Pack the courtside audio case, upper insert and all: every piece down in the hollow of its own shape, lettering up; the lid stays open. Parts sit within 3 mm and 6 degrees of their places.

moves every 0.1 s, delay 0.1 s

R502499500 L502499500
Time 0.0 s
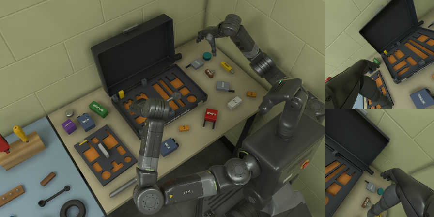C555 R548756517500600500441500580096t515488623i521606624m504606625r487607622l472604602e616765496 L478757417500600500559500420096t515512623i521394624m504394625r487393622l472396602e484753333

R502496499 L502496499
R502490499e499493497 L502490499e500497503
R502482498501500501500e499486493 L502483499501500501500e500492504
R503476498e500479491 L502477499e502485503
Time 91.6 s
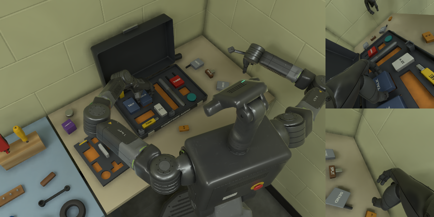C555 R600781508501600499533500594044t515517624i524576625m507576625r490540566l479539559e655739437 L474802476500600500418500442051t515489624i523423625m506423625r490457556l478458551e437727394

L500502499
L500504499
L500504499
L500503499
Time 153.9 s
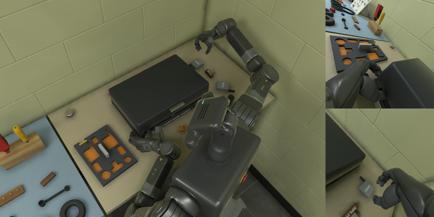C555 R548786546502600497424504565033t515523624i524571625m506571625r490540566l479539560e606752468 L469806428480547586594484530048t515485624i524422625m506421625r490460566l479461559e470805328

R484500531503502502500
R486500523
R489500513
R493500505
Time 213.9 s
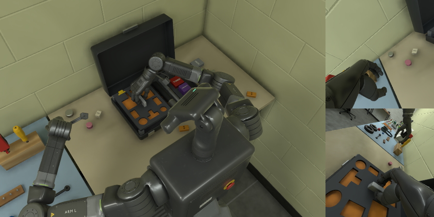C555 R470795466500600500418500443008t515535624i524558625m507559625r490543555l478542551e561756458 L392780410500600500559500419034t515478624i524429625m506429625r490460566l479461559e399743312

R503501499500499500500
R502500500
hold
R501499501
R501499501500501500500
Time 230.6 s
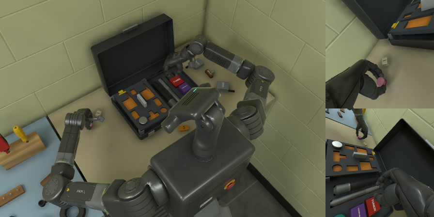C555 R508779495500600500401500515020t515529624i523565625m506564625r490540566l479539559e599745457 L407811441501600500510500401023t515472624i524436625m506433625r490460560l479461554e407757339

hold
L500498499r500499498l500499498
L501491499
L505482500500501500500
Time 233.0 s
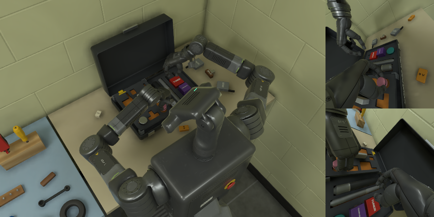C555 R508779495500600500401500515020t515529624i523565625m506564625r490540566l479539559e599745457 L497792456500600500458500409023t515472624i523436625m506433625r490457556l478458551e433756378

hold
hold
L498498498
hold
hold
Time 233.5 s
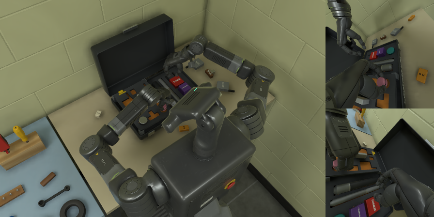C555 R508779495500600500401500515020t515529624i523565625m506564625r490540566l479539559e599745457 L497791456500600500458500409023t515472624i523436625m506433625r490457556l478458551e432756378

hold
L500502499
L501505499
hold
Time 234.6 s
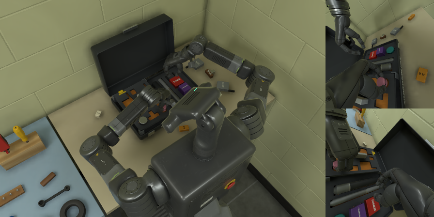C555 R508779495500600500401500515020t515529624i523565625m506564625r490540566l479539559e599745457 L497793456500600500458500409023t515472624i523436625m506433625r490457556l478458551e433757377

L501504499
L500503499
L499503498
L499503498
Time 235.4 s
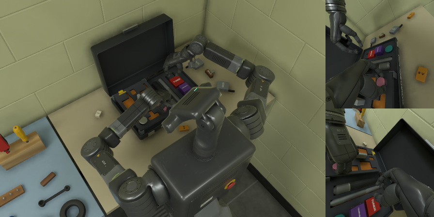C555 R508779495500600500401500515020t515529624i523565625m506564625r490540566l479539559e599745457 L498797456500600500458500409023t515472624i523436625m506433625r490457556l478458551e433759377

hold
Lt501494499i500503500m500503499
L500501499t500499500i500500501m500500501
Lt500501500i500499500m500499500
L500500498t500501500i500498500m500498500
L499498498t500502499i500497499m500498499
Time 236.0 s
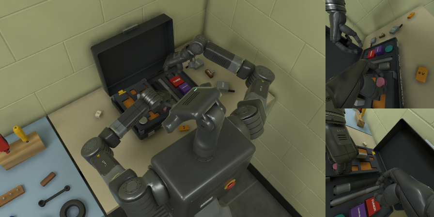C555 R508779495500600500401500515020t515529624i523565625m506564625r490540566l479539559e599745457 L498797456500600500458500409026t515474624i523435625m506432625r490457556l478458551e434759377

L499496498t500503500i500497500m500497500
L500491499
L500487499i500497500r500502504l501502503
L500486499i500497500r500501503l500501503
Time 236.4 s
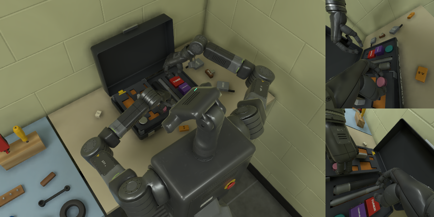C555 R508779495500600500401500515020t515529624i523565625m506564625r490540566l479539559e599745457 L498795456500600500458500409031t515477624i524432625m506429625r490457556l478458551e433758377

L500490499r500502506l501502505
L500494499r500501504l500501503
Lr500500504
Li500499500r500500502l500500502
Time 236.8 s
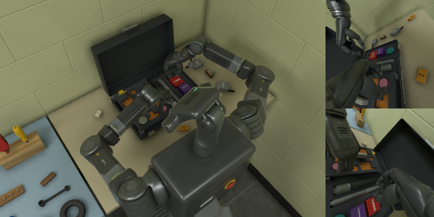C555 R508779495500600500401500515020t515529624i523565625m506564625r490540566l479539559e599745457 L498792456500600500458500409033t515477624i524429625m506429625r490459562l478461556e433757378

Lr500500502
Lr500500502
L501497497500499500500t500506500i500494500m501494500r500500502l501500502
L504494495500497500500t500507500i500493500m501493500r500501501
L513493489501491501500m500494500r500501501
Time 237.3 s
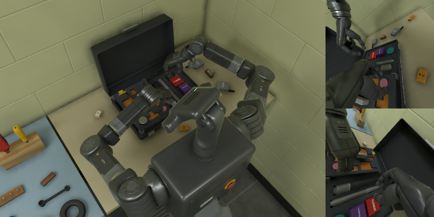C555 R508779495500600500401500515020t515529624i523565625m506564625r490540566l479539559e599745457 L498791455500600499459499409040t515480624i524425625m506426625r490459565l479461559e433757378

L526495480501482501500
L538505471500474500500e527515509
L545519467500469500500e537518510
L542530469500470500500e542523507
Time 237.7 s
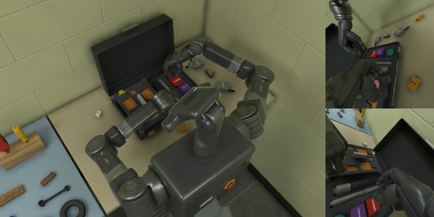C555 R508779495500600500401500515020t515529624i523565625m506564625r490540566l479539559e599745457 L507791449500600500480500402048t514484624i524422625m506422625r490460566l479461560e439760380

L533535475501476500500e539525500
L519533484501485500500e526521495
L509526491500493500500e514513495
L502516497
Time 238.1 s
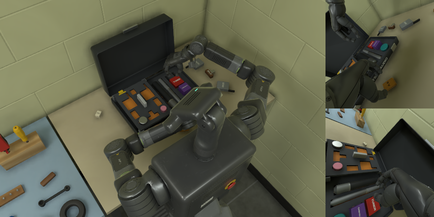C555 R509779495500600500401500515020t515529624i523565625m506564625r490540566l479539559e599746457 L522806438500600501515501401048t514484624i524422625m506422625r490460566l479461560e454770380

hold
L499501499500500500500
hold
hold
L500503499t501494500i500505500m500505500
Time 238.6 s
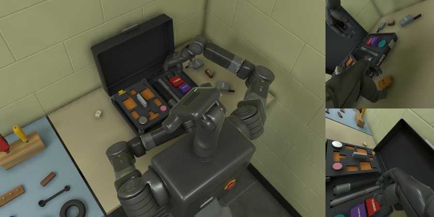C555 R508779495500600500401500515020t515529624i523565625m506564625r490540566l479539559e599746457 L522809438500600500516500401048t514484624i524422625m506422625r490460566l479461560e454771379

L500508499
L500509499t500495500m500505500
L500506499t500496500i500504500m500505500
L500503500t500496500i500504500m500505500
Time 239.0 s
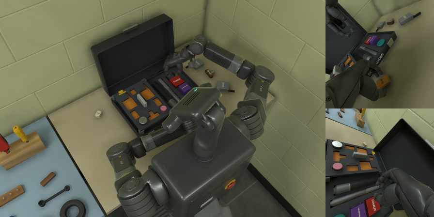C555 R508779495500600500401500515020t515529624i523565625m506564625r490540566l479539559e599746457 L522812438500600500516500401037t515479624i524427625m506427625r490460566l479461560e455772378

Lt500496500i500504500m500505500
Lt500496500i500504500m500505500
Lt500496500i500504500m500505500
Lt500496500i500504500m500505500
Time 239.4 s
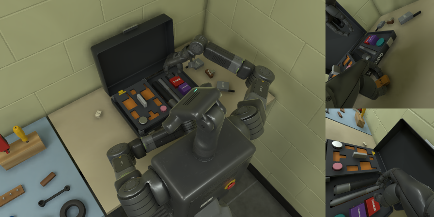C555 R508779495500600500401500515020t515529624i523565625m506564625r490540566l479539559e599746457 L522813438500600500516500401028t515475624i524431625m506433625r490460566l479461560e455772378

Lt499500500i500504500m500501500
Li500504500
Lt500495499i500501500m500503499
Lt502486497i499503499m500507498r500500498l500500498
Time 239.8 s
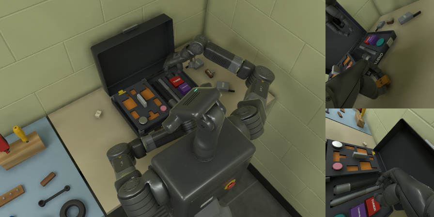C555 R508779495500600500401500515020t515529624i523565625m506564625r490540566l479539559e599746457 L522812438500600500516500401024t514475625i524436625m506435626r490460566l479461560e455772378

Lt503479494i499506498m500510496r500500497
Lt502479493i499509497m500510496r500500497l501500497
L498495499i499510497m500511496r500500497
L497487499500501499500t501480494r500500497l501499498
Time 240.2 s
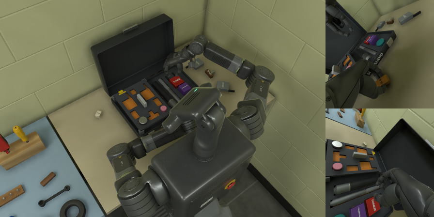C555 R508779495500600500401500515020t515529624i523565625m506564625r490540566l479539559e599746457 L522812438500600500516500401021t516471624i524435625m507436626r490460563l479461557e455772378

L489475500500505499500r500500497l500500498
L476463503500513500500m499511495r500500497l500500498e470479504
L459455507500522500500e451469499
L444452509500530500500r500499497l500499498e437461490
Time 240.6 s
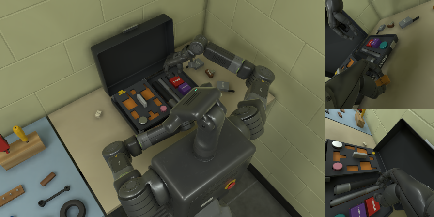C555 R509779495500600500401500515020t515529624i523565625m506564625r490540566l479539559e599746457 L515801439500600500504500400021t516471624i524435625m507436626r490460560l479460554e442765379

L434455510500535500500
L430461511500537500500
L433474511500537499500m499511496r499499499l500499498
L437489511500535499500e469473479
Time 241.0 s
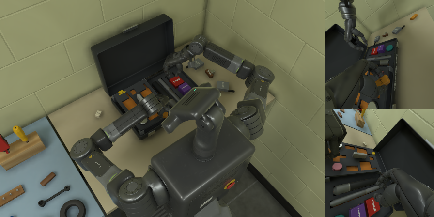C555 R508779495500600500401500515020t515529624i523565625m506564625r490540566l479539559e599746457 L489785444499600500456500410021t516471624i524435625m507436625r490459557l479459552e418749369

L443502510500532499500
L450513509500527500500r500499499
L463520506500521500500
L478521502500512500500
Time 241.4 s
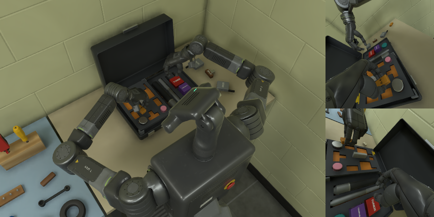C555 R508779495500600500401500515020t515529624i523565625m506564625r490540566l479539559e599745457 L468786448500600500426500433021t516471624i524435625m506436626r490458557l478458551e414745365

L491515500501505500500
L498507498
L500501498
hold
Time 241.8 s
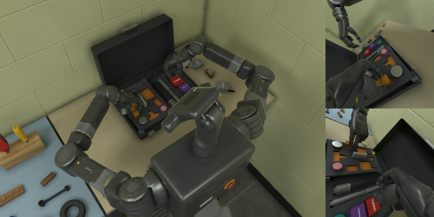C555 R508779495500600500401500515020t515529624i523565625m506564625r490540566l479539559e599745457 L463793449500600500419500442021t516471624i524435625m506436626r490458556l478458551e415748364

hold
L500502499500503500500
L500505499500505500500
L500504499500504500500
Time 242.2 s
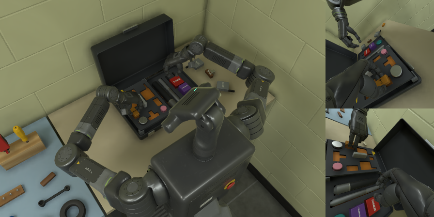C555 R508779495500600500401500515020t515529624i523565625m506564625r490540566l479539559e599745457 L463794449500600500417500444021t516471624i524435625m506436626r490458556l478458551e415749365

L500501499500502500500
hold
hold
hold
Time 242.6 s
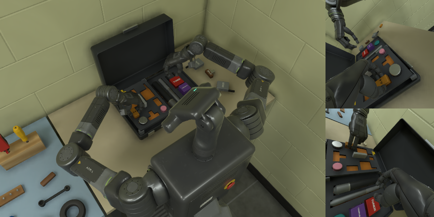C555 R508779495500600500401500515020t515529624i523565625m506564625r490540566l479539559e599745457 L463795449500600500416500446021t516471624i524435625m506436626r490458556l478458551e416749365

L500500499
L500501500
L500502500500499500500
L500503499
L500503498
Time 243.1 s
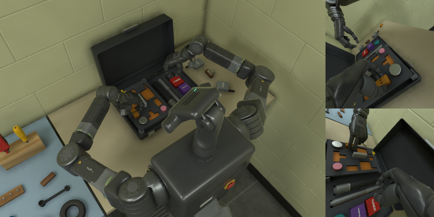C555 R508779495500600500401500515020t515529624i523565625m506564625r490540566l479539559e599745457 L463796449500600500416500445021t516471624i524435625m506436626r490458556l478458551e416749366

L500503498
L499502499
hold
hold
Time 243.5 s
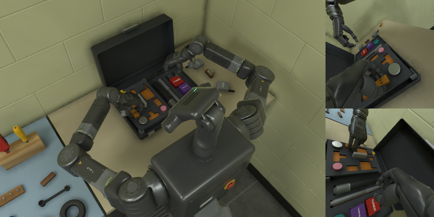C555 R508779495500600500401500515020t515529624i523565625m506564625r490540566l479539559e599745457 L463797449500600500416500445021t516471624i524435625m506436626r490458556l478458551e416750365

hold
L500500498t500490498i499505499m500506498
Lt499500500i500501500m500501500
Lt500501500i500499500m500499500
L500499499t500501500i500498500m500498500
L499498499t500501500i500497500m500497500
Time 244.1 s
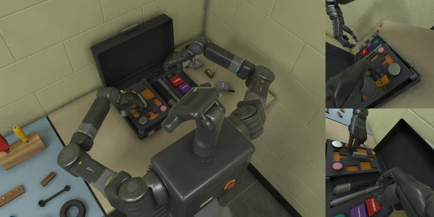C555 R508779495500600500401500515020t515529624i523565625m506564625r490540566l479539559e599745457 L463797449500600500416500445025t515474625i524434625m506435626r490458556l478458551e416750365

L500497499t500502500i500497500m500497500
L500493499t500504500i500497500m500496500
L500490498t500503500m500496500r500501502l500501501
L500490498t500501500m500498500r500502506l501502505
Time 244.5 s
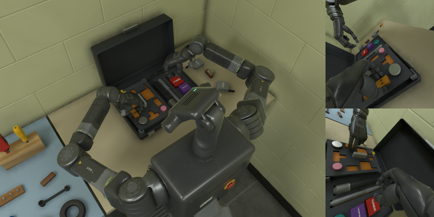C555 R508779495500600500401500515020t515529624i523565625m506564625r490540566l479539559e599745457 L463795449500600500416500445032t515477625i524430625m506430626r490458556l478459551e416749365

L500492499l500501504
Ll500501503
Lr500500502l500500502
Lr500500502
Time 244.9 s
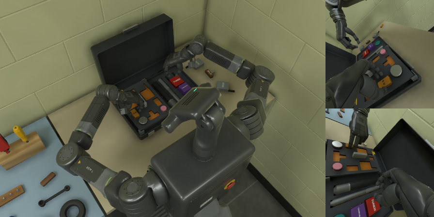C555 R508779495500600500401500515020t515529624i523565625m506564625r490540566l479539559e599745457 L463793449500600500416500445032t515477625i524430625m506430626r490460563l478460556e416749366

Lr500500502l501500502
Lr500500502
Lr500500502l500500502
Lt500496500i500503500m500504500r500500502l500500502
L499500498500498500500t500491500i500508500m500509500
L499500497501496500500t500495499i500504500m500504499
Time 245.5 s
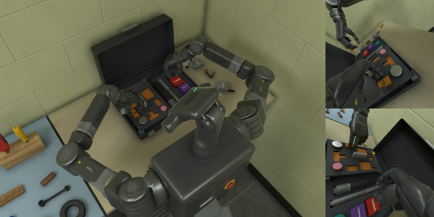C555 R508779495500600500401500515020t515529624i523565625m506564625r490540566l479539559e599745457 L463793449500600500417500445024t515473625i524433626m506434626r490460566l478461559e416749366

Lt500493498i500503499m500504498r500500499l501500500
Lt500499500i500503500m500503500r500499500
Lt499498500i500504500m500504500r500500501
Lm500504501r500500501
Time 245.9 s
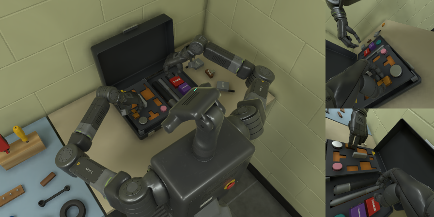C555 R508779495500600500401500515020t515529624i523565625m506564625r490540566l479539559e599745457 L463794449500600501418501442016t515469624i524437625m506438625r490460566l479460559e415749364

Lt500497500i500504500m500503500
Lt500497500
Lt501495499i500503499m500503499r500500499
L499501499t500500501i500501500m500501500
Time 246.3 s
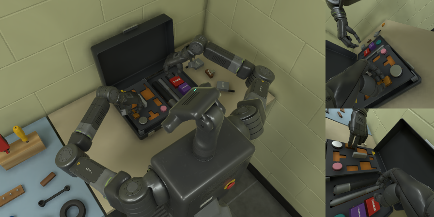C555 R508779495500600500401500515020t515529624i523565625m506564625r490540566l479539559e599745457 L463794449500600500418500442009t515466624i524442625m506442625r490460566l479460559e415749364

L499504499t500498499i500502499m500502499
L500506499t501492497i499504499m500504498r500500497l500500498
L500506498t500500501i500499500m500499500r500500501l500501500
L500507498t500502501m500498501r500500501
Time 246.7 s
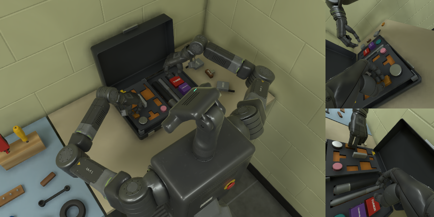C555 R508779495500600500401500515020t515529624i523565625m506564625r490540566l479539559e599745457 L462795449500600501418501442003t515463623i523445624m506445624r490460565l479461558e416750364

R500499499 Lt500498500i500499501m500499501r500500501
Lt500495499i500500501m500501500r500500497l500500498
Lt500496499m500501500l501500497
Lt500498499i500498500r500500497
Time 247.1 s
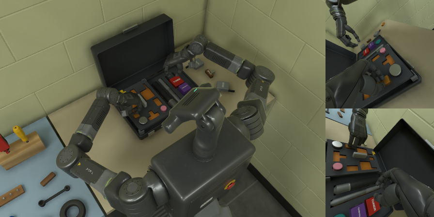C555 R509779495500600500401500515020t515529624i523565625m506564625r490540566l479539559e599745457 L463795449501600501418501442003t515463624i523446624m506445624r490460564l479461557e416750364

Lt500499499r500499498l500499498
L499501498t500501500i501495501m500497501l500499499
L500494498t500510501i501487502m500487502r500500501l500500501
L498484499500499500500t500521501i502482502m500478502r500500502l500501502
L494474500500497500500t500522500i500480500m500480500r500501503l500501503
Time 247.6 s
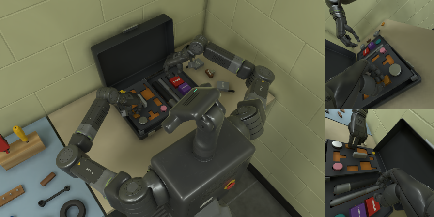C555 R508780495500600500401500515020t515529624i523565625m506564625r490540566l479539559e599746457 L463794449500600500418501442017t515469624i524437625m506437626r490460563l479461556e415749364

L483472502500493501500i500485500m500486500r500500502
L469477504500487500500r500500502
L455488507500481500500m500497500l500499501
L445502509500477500500
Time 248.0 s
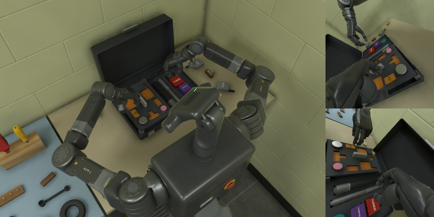C555 R509779495500600500401500515020t515529624i523565625m506564625r490540566l479539559e599745457 L456785450500600500424500435052t515487624i524420625m506419626r490460565l479462559e413745363

L442514511500476500500
L440524511500475500500e496503492
L446531510500477501500
L454534508500481501500
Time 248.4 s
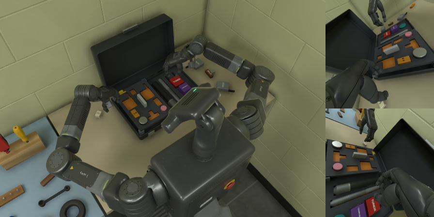C555 R508779495500600500401500515020t515529624i523565625m506564625r490540566l479539559e599745457 L430792456500600500454500411054t515488624i524419626m506419625r490460566l479461559e410746358

L465533505500485501500
L475529503500489501500
L485524501500493501500
L493517501
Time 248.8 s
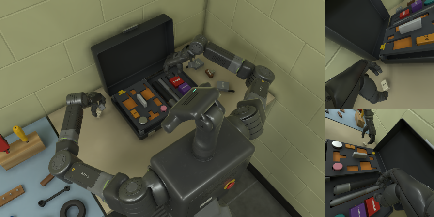C555 R508779495500600500401500515020t515529624i523565625m506564625r490540566l479539559e599745457 L416805458500600499473499404054t515488624i524419626m506419625r490460566l479461559e412750359

L498510500
hold
L500500498
hold
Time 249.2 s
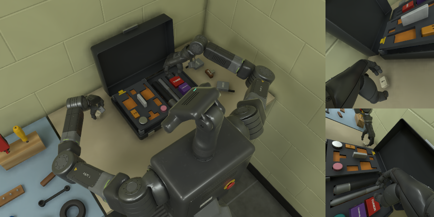C555 R509779495500600500401500515020t515529624i523565625m506564625r490540566l479539559e599745457 L415809458499600499474499403054t515488624i524419626m506419625r490460566l479461559e413751359

hold
L500502499501501499500t500496500i500503500m500503500
L501505500t500494500i500505500m500505500
L501507500501501499500i500505500m500505500
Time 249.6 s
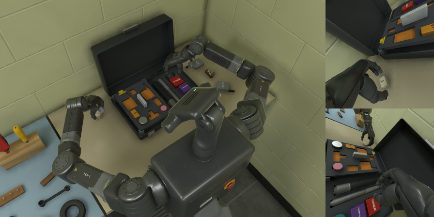C555 R509779495500600500401500515020t515529624i523565625m506564625r490540566l479539559e599745457 L415810458500600500473500404051t515486624i524420626m506420626r490460566l479461559e413751359

L501505500t500496500i500506500m500505500
Lt500496500i500506500m500505500
Li500506500m500505500
Lt500497500i500506500m500505500
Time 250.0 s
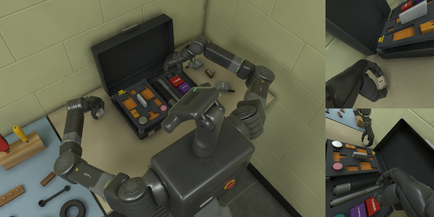C555 R509779495500600500401500515020t515529624i523565625m506564625r490540566l479539559e599745457 L415812459500600500473500404037t515480624i524429626m506428625r490460566l479461559e414753359

Lt500496500i500506500m500505500
Li500506500m500505500
Lt500496500i500506500m500505500
Lt500499500i500502500m500501500
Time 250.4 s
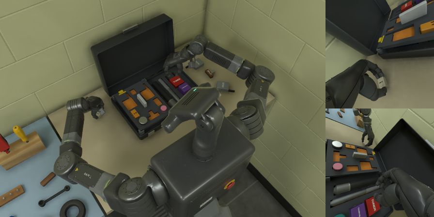C555 R509779495500600500401500515020t515529624i523565625m506564625r490540566l479539559e599745457 L415812459500600500473500404029t515478624i524435626m506433626r490460566l479461559e414753359

Lt501492498i499504498m500503498r500500499l500500499
Lt501483496i498507497m500506497r500500497l500500497
Lt502478494i498510496m500509496l501500497
Lt502480495r500500497
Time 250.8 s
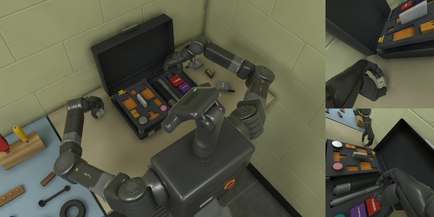C555 R509779495500600500401500515020t515529624i523565625m506564625r490540566l479539559e599745457 L415812459500600500473500404027t515477624i524435625m506434625r490460563l479461557e414753359

L500495498i499511497r500500497l501499498
L502487498l500500498
L509476496501496500500t502480495r500500497l500500498
L522465493500490500500r500500497l500500498e486485489
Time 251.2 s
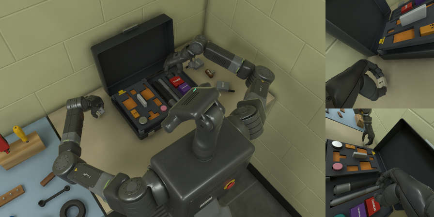C555 R508779495500600500401500515020t515529624i523565625m506564625r490540566l479539559e599745457 L417807458500600501474501403027t515477624i524435625m507434625r491460560l479460555e412751358

L537459491500484500500e490490490
L551457493500478500500r499499498l500499498e499498500
L560461501500473500500
L563469514500471500500
